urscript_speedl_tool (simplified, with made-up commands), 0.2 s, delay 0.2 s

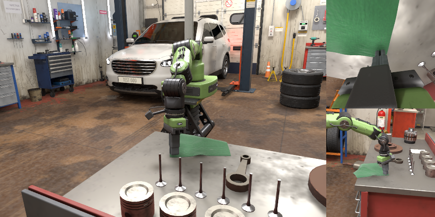R 28 394 796, -3 99 -13, 32 -12 -94, 4. Camera 410, -1 29 96, 100 3 0

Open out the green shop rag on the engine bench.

speedl(in_tool([-0.159, -0.101, 0.002, 0.14, 0.00, 0.71]), a=5)
rq_move(236)
